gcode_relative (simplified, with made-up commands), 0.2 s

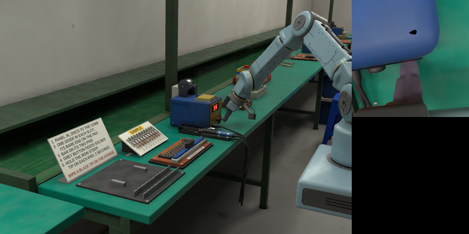R 601 -378 32, 49 -1 -87, 0 -100 1, 0. Base. Camera -7 1282 546, 43 -86 -28, -89 -45 1

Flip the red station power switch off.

G91 G1 X6.4 Y0.0 Z-0.2 A0.0 B-0.2 C0.2 S0.0
